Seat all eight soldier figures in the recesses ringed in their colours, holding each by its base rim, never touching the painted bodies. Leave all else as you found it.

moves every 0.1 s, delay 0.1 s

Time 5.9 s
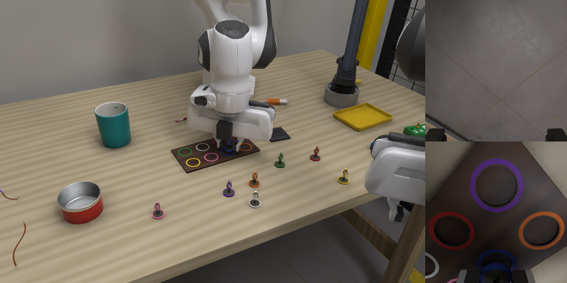C533 R511622429500600500595500469024e507473475 L578592337500600500594500466080e645482415

R500504500
R500503500
R500503500
hold
hold
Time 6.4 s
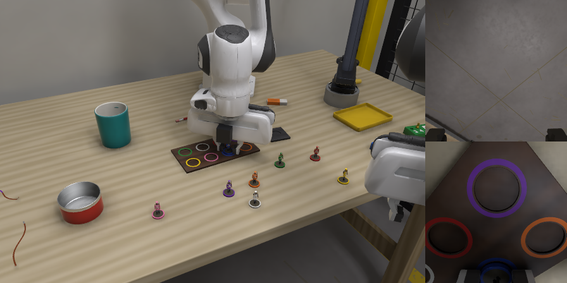C533 R511625429500600500595500469024e507474473 L578592337500600500594500466080e645482415

hold
R500500500500500500514
hold
hold
hold
R500498500
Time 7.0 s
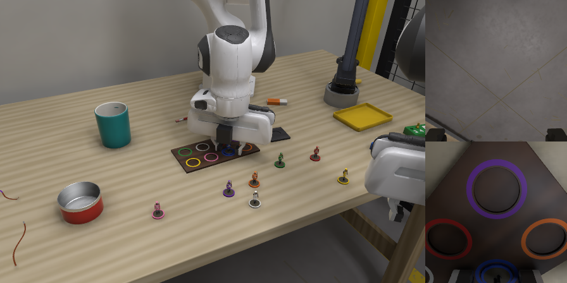C533 R511624429500600500595500469038e507474473 L578592337500600500594500466080e645482415

R500491500
R500483500
R501478498
R503477494
R508482481
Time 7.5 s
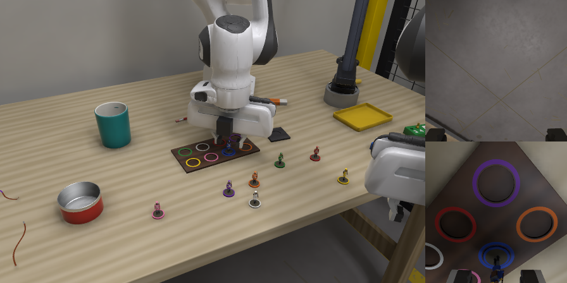C533 R511618428500600499595500469038e507470480 L578592337500600500594500466080e645482415

R514490468
R518496460
R520498457 L500500500
R519500460
R515502466
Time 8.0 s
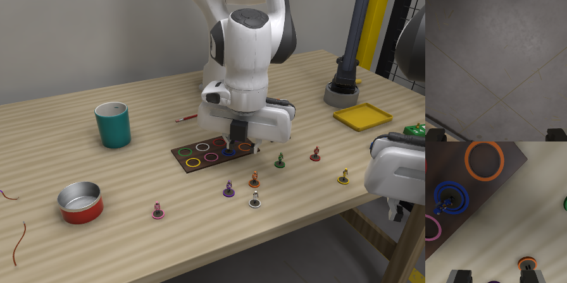C533 R520613409500600500595500469038e509472476 L578592337500600500594500466080e645482415

R510504477
R506504487e497507490
R502502494
hold
hold
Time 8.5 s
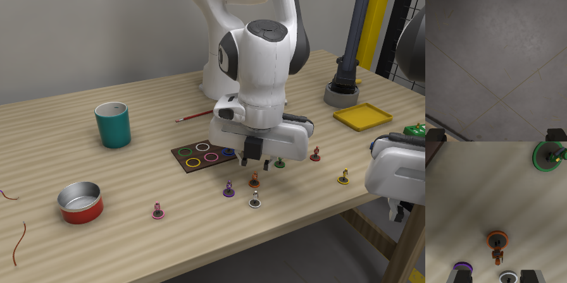C533 R524614400500600500595500469038e508475471 L578592337500600500594500466080e645482415

hold
hold
R500506500
R500513500
R501519501
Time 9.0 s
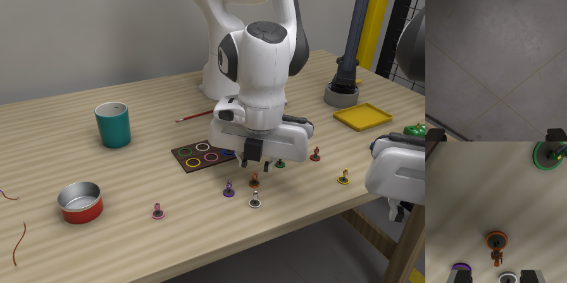C533 R524617400500600500595500469038e508477469 L578592337500600500594500466080e645482415

R501521500
R500519501
R500513500
R500507499
R500504500
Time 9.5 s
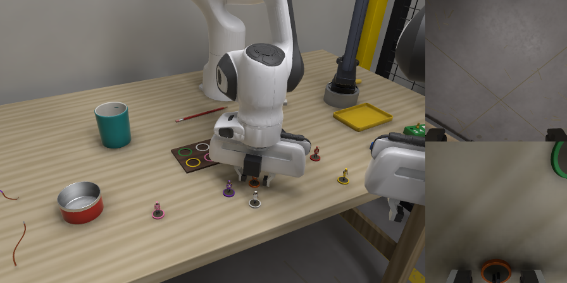C533 R524625400500600500595500469038e509482463 L578592337500600500594500466080e645482415

hold
hold
hold
R500500500500500500484
hold
hold
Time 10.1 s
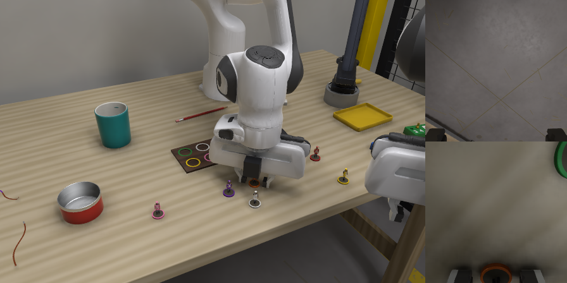C533 R524626400500600500595500469024e509482462 L578592337500600500594500466080e645482415

hold
R500495500
R500487501
R499478507
R498471518
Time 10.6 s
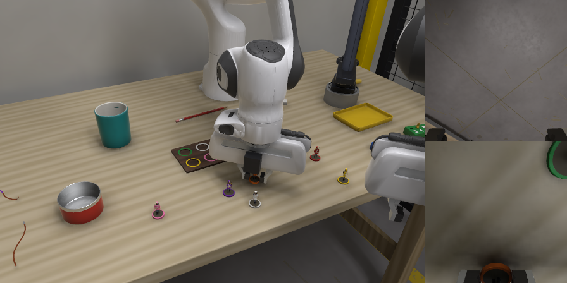C533 R524620401500600500595500469024e508478467 L578592337500600500594500466080e645482415

R498474530
R498486541
R497498548
R496504549
R497511544
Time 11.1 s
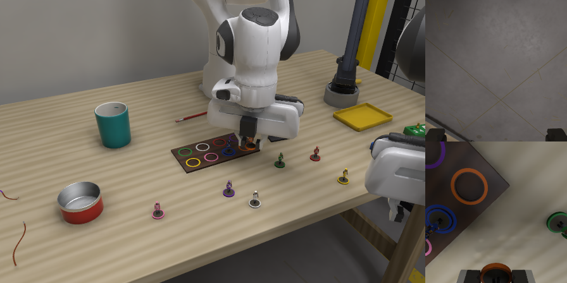C533 R522614423500600499595500469024e510469483 L578592337500600500594500466080e645482415

R497518535
R498520523
R500517510
R500511504
hold
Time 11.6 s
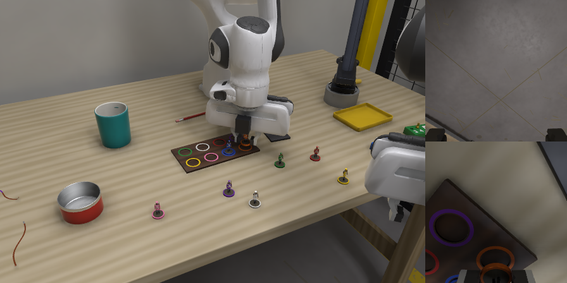C533 R522622434500600500595500469024e511472477 L578592337500600500594500466080e645482415

hold
L500500500
hold
R500501500
R500503500
R500504500
R500504500
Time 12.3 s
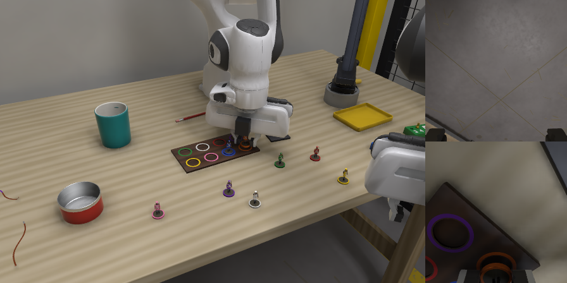C533 R522623434500600500595500469024e512473475 L578592337500600500594500466080e645482415

R500503499
R500502500
R500502500
R500501500
hold
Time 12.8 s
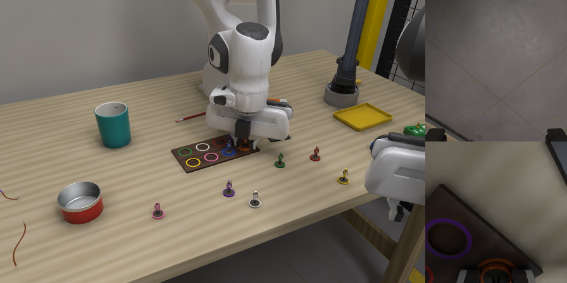C533 R522624434500600500595500469024e512473474 L578592337500600500594500466080e645482415

hold
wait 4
R500500500500500500514
hold
R500499500
hold
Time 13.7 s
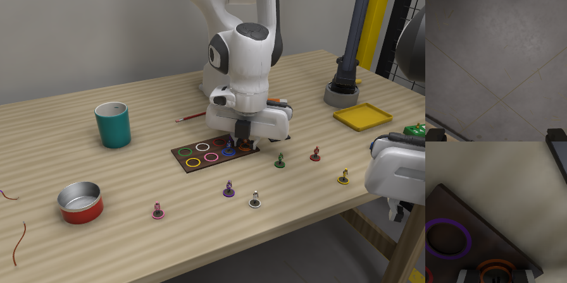C533 R522624434500600500595500469031e512473474 L578592337500600500594500466080e645482415

hold
hold
R500497500
R500489500
R501478499
R503465497
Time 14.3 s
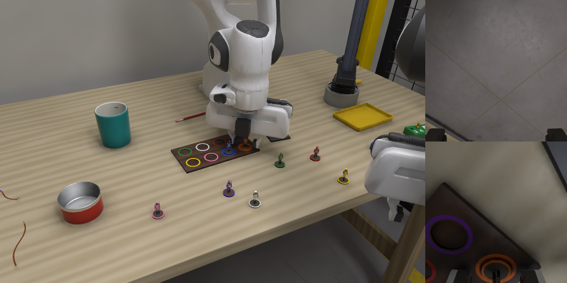C533 R522621434500600500595500469038e511470480 L578592337500600500594500466080e645482415

R508461492
R518468484
R527482478
R533494472 L500500500
R532506473
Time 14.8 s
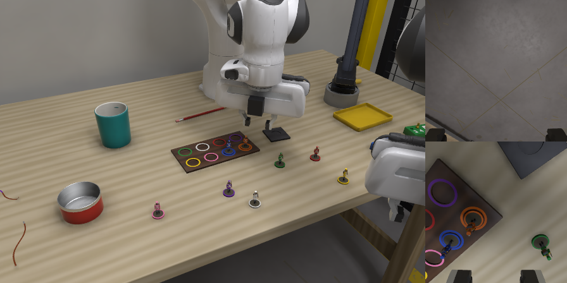C533 R531606426500600500595500469038e514465491 L578592337500600500594500466080e645482415

R525517479 L500500500
R516521486
R507517493
R502510498
hold
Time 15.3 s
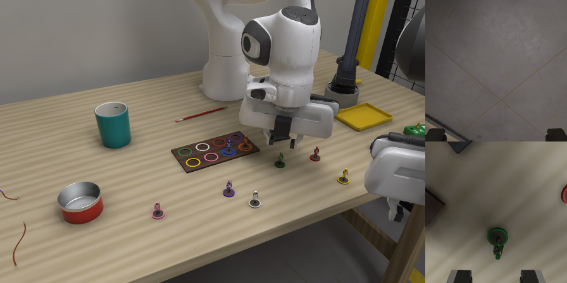C533 R540613417500600500595500469038e513471478 L578592337500600500594500466080e645482415

hold
R500501500
R500501500
R500503500
R500508500
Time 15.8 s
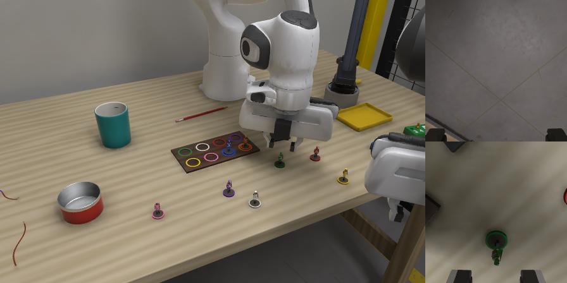C533 R541614417500600500595500469038e513472477 L578592337500600500594500466080e645482415

R500515500
R500519500
R500520500
R501516500
R500511501
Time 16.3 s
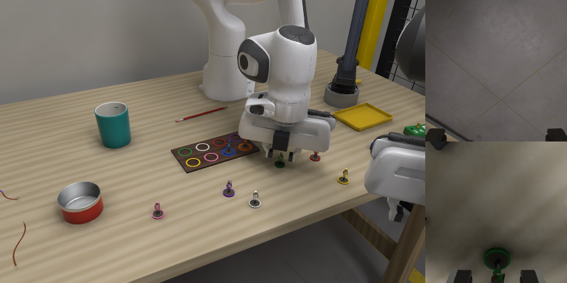C533 R541623418500600500595500469038e515478468 L578592337500600500594500466080e645482415

R500506500
hold
hold
R500500500500500500484
hold
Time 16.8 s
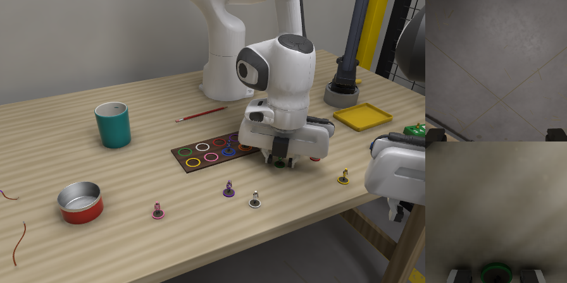C533 R541626418500600500595500469038e516479467 L578592337500600500594500466080e645482415

hold
hold
hold
R499493500
R497483500
R487475502
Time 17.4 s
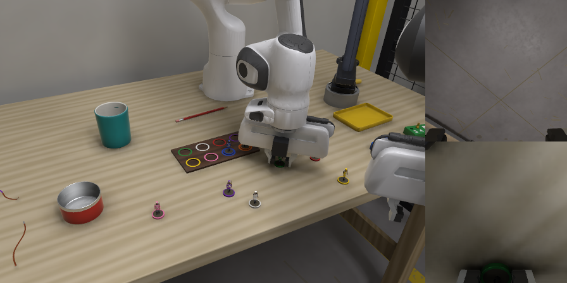C533 R540623418500600500595500469024e514476470 L578592337500600500594500466080e645482415

R475472506
R463479507
R456489508
R452496510
R451498510
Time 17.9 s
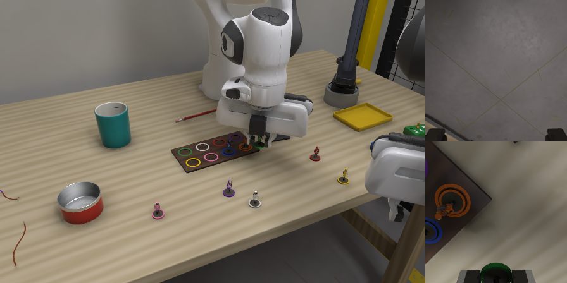C533 R523613421500600500595500469024e507469483 L578592337500600500594500466080e645482415

R451501510
R452502509
R452504509
R453507509
R460513509
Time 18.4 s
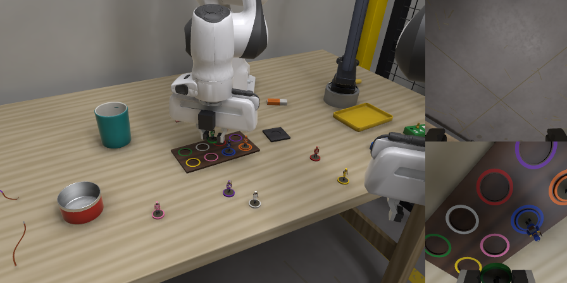C533 R496614426501600500595499469024e498469485 L578592337500600500594500466080e645482415

R469518506
R482517504
R492513502
R498506500
hold
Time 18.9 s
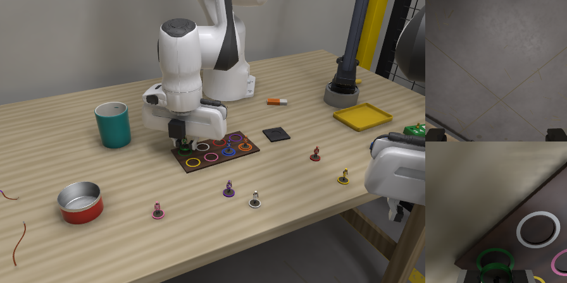C533 R484622429501600500595500469024e492474478 L578592337500600500594500466080e645482415

hold
hold
R500502500
R500504499
R501505499
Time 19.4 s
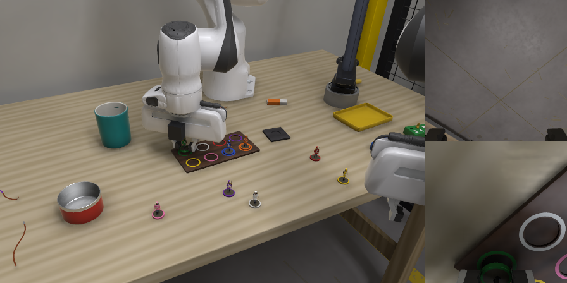C533 R484623428500600500595500469024e492474477 L578592337500600500594500466080e645482415

R501504500
R500503501
R500502500
hold
hold
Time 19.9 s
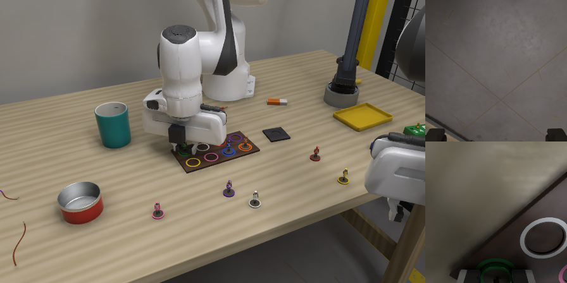C533 R484624428500600500595500469024e492475476 L578592337500600500594500466080e645482415

hold
R500500500500500500514
hold
R500499500
hold
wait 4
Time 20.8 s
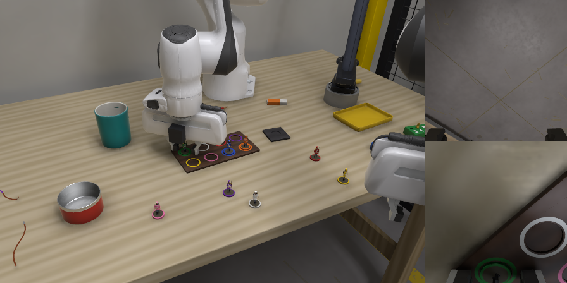C533 R484624428500600500595500469038e492475476 L578592337500600500594500466080e645482415

R500496500
R500487500
R501478498500499500500
R503473496500498500500
R509475487500496500500
R518483474501495500500
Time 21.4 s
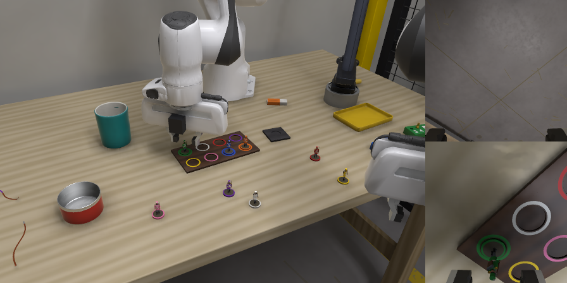C533 R485614427500600499596500471038e496469486 L578592337500600500594500466080e645482415

R526491464501494500500
R529496459500494500500 L500500500
R529499459500494500500
R529500459500493500500
R527502461499493500500 L500500500
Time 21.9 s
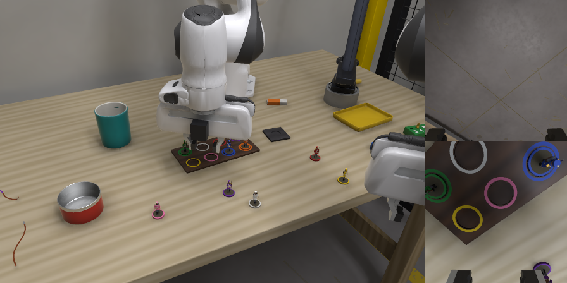C533 R500611406500600501598500483038e499472478 L578592337500600500594500466080e645482415

R524504466499493500500
R518507475500495500500
R510508486499496499500
R504507495
R500503498499499500500
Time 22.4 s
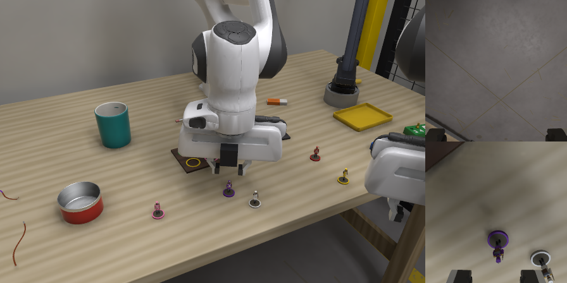C533 R510614393500600500600500493038e498478469 L578592337500600500594500466080e645482415

L500500500
hold
hold
R501506500
R501513500
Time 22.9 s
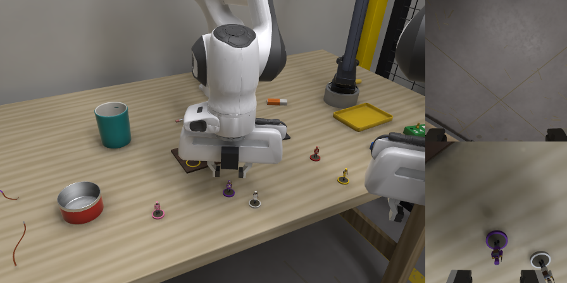C533 R510614392500600500600500493038e498479468 L578592337500600500594500466080e645482415

R501519501
R500520500
R500518500
R500513500e495509491
R499508500e496506495
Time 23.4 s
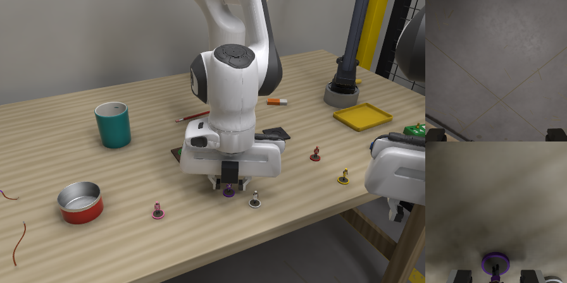C533 R510624392500600500600500493038e497485462 L578592337500600500594500466080e645482415

R500504500
R501501500 L500500500
hold
hold
hold
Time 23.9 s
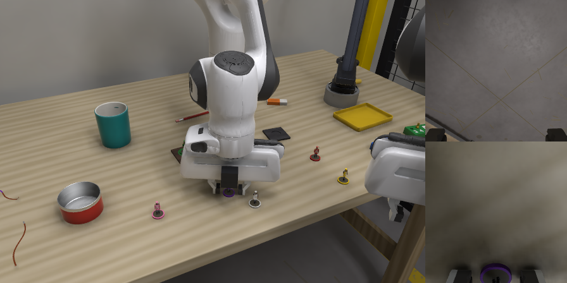C533 R510626392500600500600500493038e497485461 L578592337500600500594500466080e645482415

R500500500500500500484
hold
hold
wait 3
R500495500
R500486500
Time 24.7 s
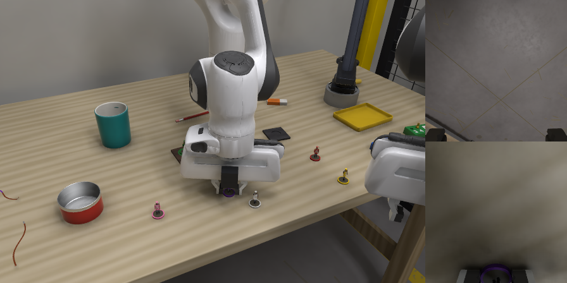C533 R510626393500600500600500493024e497485462 L578592337500600500594500466080e645482415

R500478500
R500474501500501500500
R501477510501502500500
R503484526501504500500
R505492539500505500500
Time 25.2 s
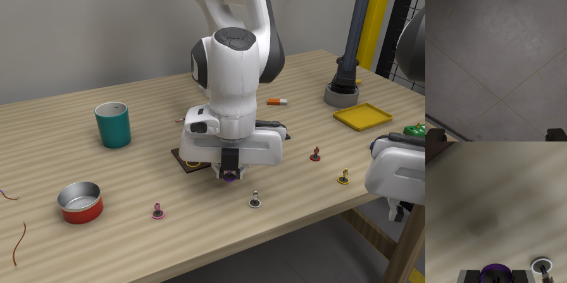C533 R510614396500600500600500491024e499476472 L578592337500600500594500466080e645482415

R506497546500506500500
R506500550501506500500
R506501550501506500500
R507501550500505500500
R507501550500505500500
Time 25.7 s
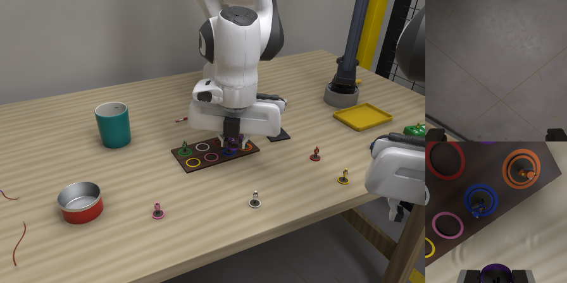C533 R513613422500600500598500479024e505468485 L578592337500600500594500466080e645482415

R506502547501506500500
R505505542501506500500
R504510531501504499500
R503516516501503499500
R501519506e492513469
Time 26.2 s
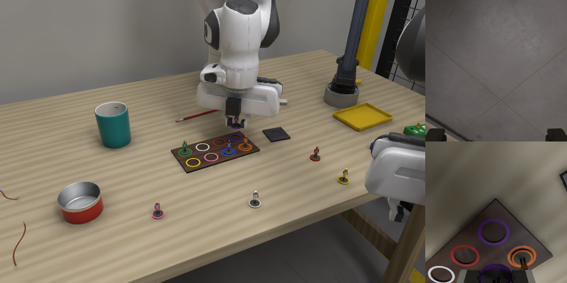C533 R516615444500600500595500470024e508466488 L578592337500600500594500466080e645482415

R500518502e497514470
R499514502500500500500e502511476
R499508501
hold
hold
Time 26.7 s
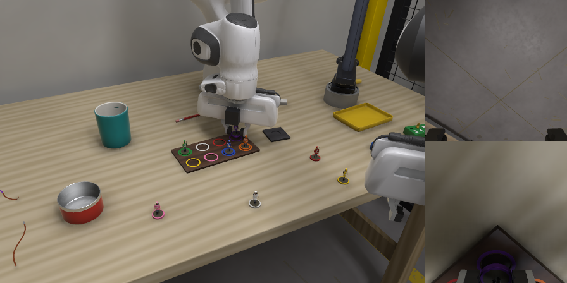C533 R516622445500600500595500469024e508471478 L578592337500600500594500466080e645482415

hold
R500502501
R500504501
R500504500
R500503499
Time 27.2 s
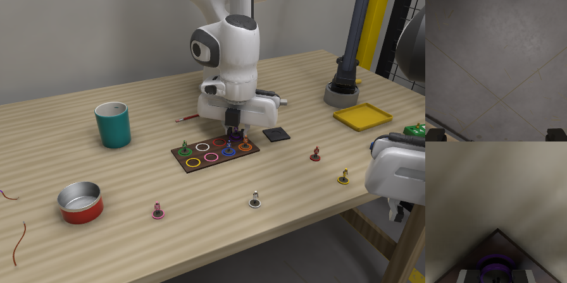C533 R516623445500600500595500469024e509472476 L578592337500600500594500466080e645482415

R500502500
R500502500
hold
hold
hold
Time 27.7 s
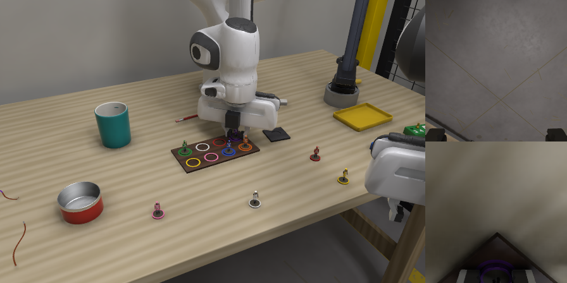C533 R516624445500600500595500469024e510473475 L578592337500600500594500466080e645482415

R500500500500500500514
hold
hold
hold
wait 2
R500495500
